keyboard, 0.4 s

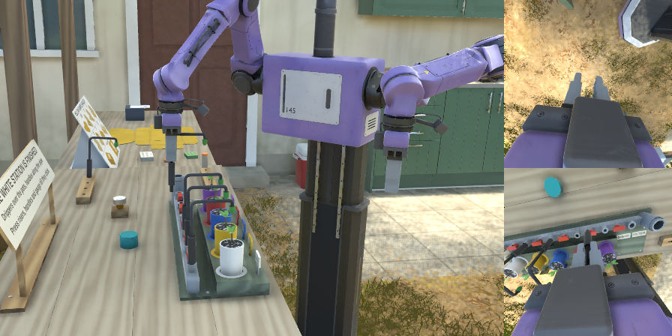R -212 402 1477, -2 100 1, -18 -1 98, 11. L 315 367 1156, 0 100 0, 28 0 96, 26. Base. Camera 626, 1 28 96, 100 -2 0

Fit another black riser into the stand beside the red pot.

R> d17 f35 s18 x11
